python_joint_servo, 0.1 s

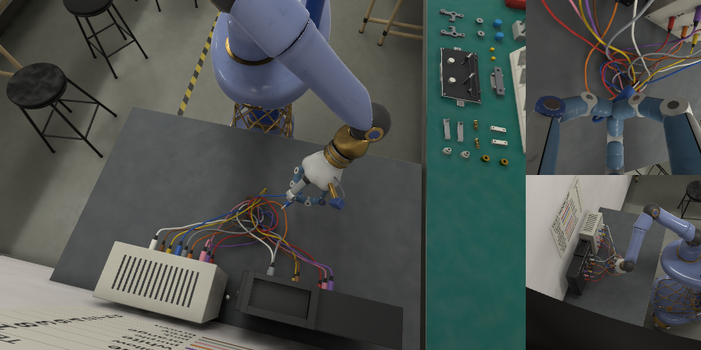R joints -2 49 54 109 101 -74 18, 485 203 142, 39 -38 -84, -28 -92 29, 0, tips 0 -8 134, 5 3 131, -7 6 134. Torso joints 576. Base. Camera 727 165 809, -39 -7 -92, -22 98 2
arm.servo_j([-0.036, 0.857, 0.942, 1.901, 1.769, -1.292, 0.321])
arm.gripper.move(0.000)
arm.move_thumb(0.000, -0.008, 0.134)
arm.move_index(0.005, 0.003, 0.131)
arm.move_middle(-0.007, 0.006, 0.134)
torso.move(0.576)
base.move(0.000, 0.000, 0.000)

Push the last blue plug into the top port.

arm.servo_j([0.010, 0.833, 0.960, 1.897, 1.664, -1.193, 0.111])
arm.gripper.move(0.005)
arm.move_thumb(0.000, 0.007, 0.122)
arm.move_index(-0.010, -0.005, 0.117)
arm.move_middle(0.012, -0.007, 0.115)
